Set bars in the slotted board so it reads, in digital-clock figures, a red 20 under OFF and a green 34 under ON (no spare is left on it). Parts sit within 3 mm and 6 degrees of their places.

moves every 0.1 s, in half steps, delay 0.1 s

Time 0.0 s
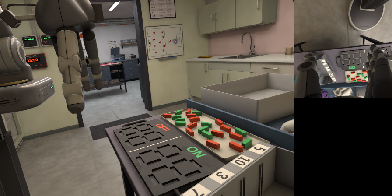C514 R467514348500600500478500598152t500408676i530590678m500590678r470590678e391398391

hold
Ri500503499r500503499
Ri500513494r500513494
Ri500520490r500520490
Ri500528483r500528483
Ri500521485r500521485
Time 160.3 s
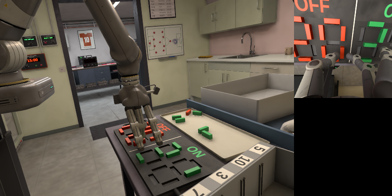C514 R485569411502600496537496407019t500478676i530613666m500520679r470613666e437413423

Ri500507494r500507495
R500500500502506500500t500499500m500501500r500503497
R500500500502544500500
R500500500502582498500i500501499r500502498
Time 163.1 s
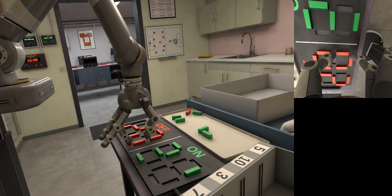C514 R485570411497600498407497463044t500465676i530622659m500533678r470622660e441418441

R544480560500512500500m500501500
R556492580500516502500i500504496
R562498587500518500500
R565500588500518500500
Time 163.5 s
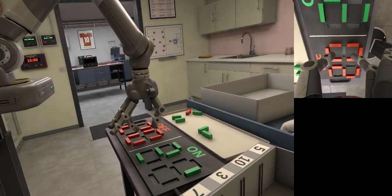C514 R494565423497600499405497470047t500464676i530622659m500534678r470622660e439420450

R565500588500518500500e511536549
R565502590500516500500e512538544
R565502590500516498500
R565500588502518498500
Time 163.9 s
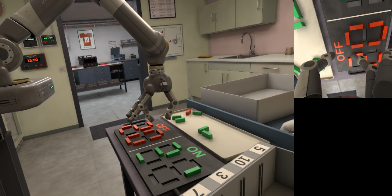C514 R508565443496600499401496484047t500464676i530622659m500534678r470622660e442428462

R564500586502518498500
R558506577500516500500
R550512569500512500500
R533516546502508498500
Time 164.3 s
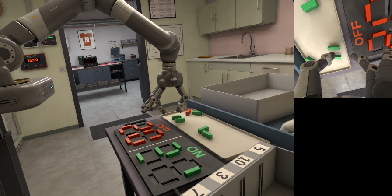C514 R522566462496600499400496497047t500464676i530622659m500534678r470622660e445440471

R517518521502504498500
R505514505
R502508502
R500502500
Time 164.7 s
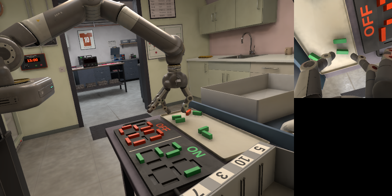C514 R527569468496600499400496501047t500464676i530622659m500534678r470622660e447446474

hold
hold
hold
R500518500
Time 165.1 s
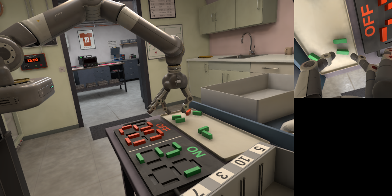C514 R527570468496600500400496501047t500464676i530622659m500534678r470622660e447446474

R500534498
R500530498
R500514500t500505500i500502498m500496500r500503497
Rm500490500
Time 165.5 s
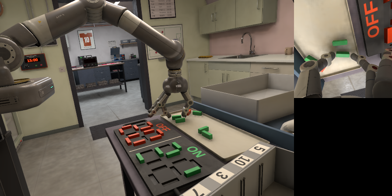C514 R527575468496600500400496501047t500464676i530622659m500534678r470622660e449449474

Rt500506500m500495500
Rt500502500m500499500
Rt500505498i500501499m500495498r500501499
Ri500498502r500498502
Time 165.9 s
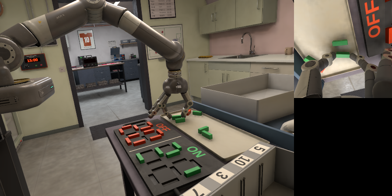C514 R527575468496600500400496501041t500467677i530621660m500531679r470621660e449449474

Rt500505498i500496503m500493498r500496503
R500496498t500505499i500496503r500496503
R500486498t500504500
R499472496i500496503m500494499r500496503
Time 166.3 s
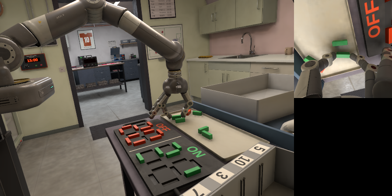C514 R527575468496600500400496501040t500468676i530617664m500531678r470616664e449449474

R497456476500496500500i500496503r500496503
R495446450500490500500t500504499
R491460420500488500500
R488482400500488500500
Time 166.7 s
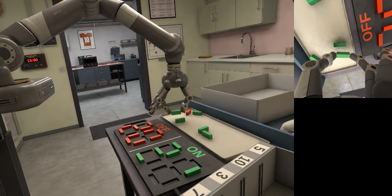C514 R526566463497600500400497498040t500468676i530613667m500531678r470613667e447442471

R486494392500486502500
R486498390500486502500
R486500390500488500500e515480439
R486500392500488500500e515482437
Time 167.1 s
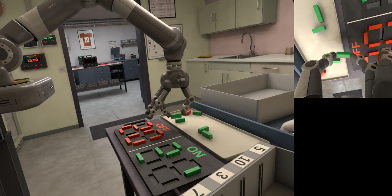C514 R523564439497600500401497487040t500468676i530612667m500531678r470612667e449436460

R488500390500488500500
R488500390500488500500
R486498390498486500500
R486498392498486500500
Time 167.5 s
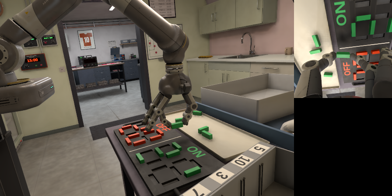C514 R521564415497600500403497478040t500468676i530612667m500531678r470612667e452433446

R486500392500488500500
R486502392500488500500
R489510402498488500500
R490518418498490500500t500503499i500500499r500501499
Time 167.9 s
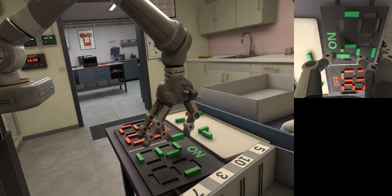C514 R517564391497600499405497468040t500468676i530612667m500531678r470612667e455432432

R493522448500494500500
R497522476i500499500r500500499
R499516494i500499501r500498501
R500508500
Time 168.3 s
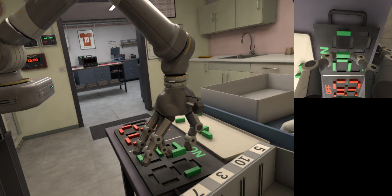C514 R516568378497600499407497463040t500468676i530612667m500531678r470612667e458436424

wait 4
R500500500
hold
hold
R500508502498498502500
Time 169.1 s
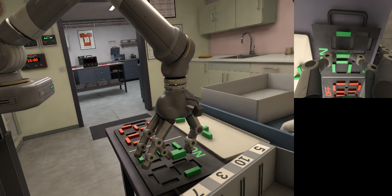C514 R516570378497600499407497463040t500468676i530611668m500531678r470611668e458436424

R502514502
R502516502
R500512498t500503500m500496499
R498508498t500501500m500499500
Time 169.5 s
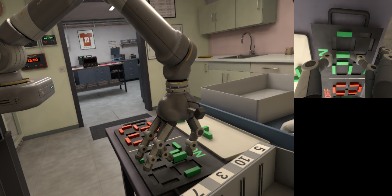C514 R516572379496600498408495462040t500468676i530611668m500531678r470611668e459438425

R500506500t500499500m500501500
Rt500498500m500502500
R500498500t500496500m500503500
R500494500t500496500m500503500
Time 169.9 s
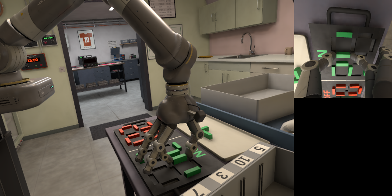C514 R516573378496600498408495462043t500467676i530611668m500533678r470611668e460439424

R500486500t500506500i500514489m500495500r500514489
R498478500t500512500m500487500
R498476500502500498500
R498486500t500504499i500503498m500495499r500503498
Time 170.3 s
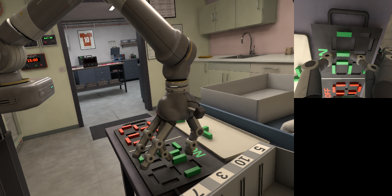C514 R516570378496600498408496462037t500470676i530621660m500529679r470621660e459437425

Rt500505499i500495504m500495498r500495504
R500500500t500502499i500500499m500497499r500500501
Rt500504499i500497502m500495499r500497503
Rt500504499i500496503m500495499r500496503
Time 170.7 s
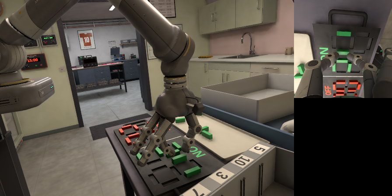C514 R516569378497600499407497462022t500476676i530621660m500521677r470621660e458436425

R500506500t500506498m500491497r500492506
R500512500t500499501i500504497m500502501r500504496
R500512500m500505502
R502510500i500506495
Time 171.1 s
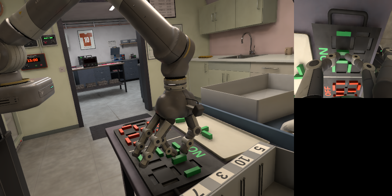C514 R516570378497600499407497462011t500480674i530619662m500515676r470617663e458436424

R500512500t500497501
R500516500m500504502
R498516500m500504502
R498514502
